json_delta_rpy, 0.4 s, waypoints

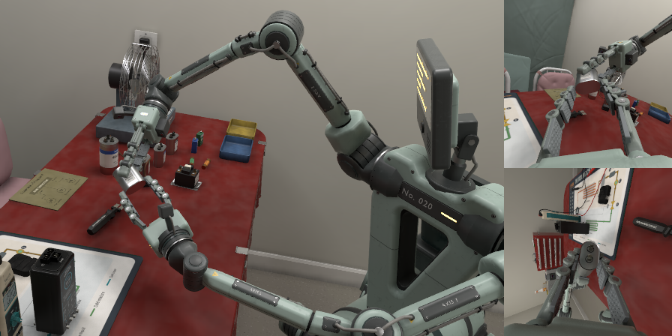R 553 -485 174, 65 54 -54, -46 -28 -84, 31. L 554 -431 156, -3 -99 15, -89 10 45, 51. Camera 980 354 734, -61 -63 -48, -77 63 14

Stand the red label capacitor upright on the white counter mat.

{"right": {"position": {"x": 0.1, "y": 0.1, "z": 0.2}, "grip": 0.16}, "left": {"position": {"x": -0.2, "y": 0.0, "z": 0.3}, "rotation": {"roll": -0.1, "pitch": -0.1, "yaw": 0.0}, "grip": 0.63}}
